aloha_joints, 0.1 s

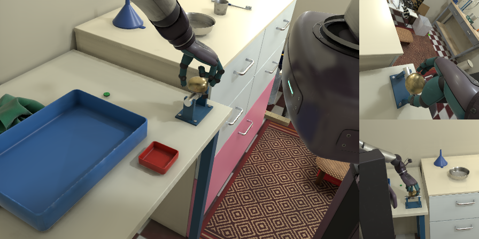R joints -4 93 -58 93 -129 -49 -90, 305 -336 889, 1 0 -100, -91 -42 -1, 65, tips 15 7 124, 24 87 125, 6 86 125, -10 41 64, -22 40 58. Torso joints 884. Camera 247 475 1373, 10 -79 -61, -98 -18 7
[-0.062, 1.619, -1.006, 1.630, -2.252, -0.851, -1.562, 0.67, 0.015, 0.007, 0.124, 0.024, 0.087, 0.125, 0.006, 0.086, 0.125, -0.010, 0.041, 0.064, -0.022, 0.040, 0.058, 0.884]

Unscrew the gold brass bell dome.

[0.109, 1.654, -1.059, 1.409, -2.226, -1.277, -1.094, 0.67, 0.015, 0.007, 0.124, 0.024, 0.087, 0.125, 0.006, 0.086, 0.125, -0.010, 0.040, 0.065, -0.022, 0.040, 0.059, 0.884]
